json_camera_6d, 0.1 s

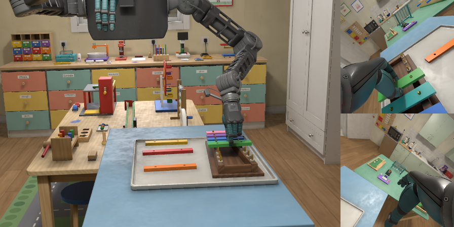R -169 -251 1268, 2 97 24, 6 24 -97, 96, tips 15 -12 123, 21 106 124, 4 106 125, -13 107 122. L 211 99 1564, 2 97 22, -7 -22 97, 11, tips 15 -29 124, 15 -64 125, 7 -45 63, -10 -43 55. Camera 555, -2 -97 -24
{"right": {"position": [-0.169, -0.251, 1.268], "rotation": [0.998, -0.036, 0.052, 0.059, 0.238, -0.969], "gripper": 0.096, "thumb": [0.015, -0.012, 0.123], "index": [0.021, 0.106, 0.124], "middle": [0.004, 0.106, 0.125], "ring": [-0.013, 0.107, 0.122]}, "left": {"position": [0.211, 0.099, 1.564], "rotation": [-0.997, 0.037, -0.067, -0.074, -0.220, 0.973], "gripper": 0.011, "thumb": [0.015, -0.029, 0.124], "index": [0.015, -0.064, 0.125], "middle": [0.007, -0.045, 0.063], "ring": [-0.010, -0.043, 0.055]}}

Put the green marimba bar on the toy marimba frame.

{"right": {"position": [-0.169, -0.251, 1.268], "rotation": [0.998, -0.036, 0.052, 0.059, 0.238, -0.969], "gripper": 0.096, "thumb": [0.015, -0.012, 0.123], "index": [0.021, 0.106, 0.124], "middle": [0.004, 0.106, 0.125], "ring": [-0.013, 0.107, 0.122]}, "left": {"position": [0.211, 0.104, 1.565], "rotation": [-0.997, 0.037, -0.067, -0.074, -0.219, 0.973], "gripper": 0.000, "thumb": [0.016, -0.041, 0.122], "index": [0.017, -0.052, 0.122], "middle": [0.007, -0.045, 0.063], "ring": [-0.010, -0.044, 0.055]}}
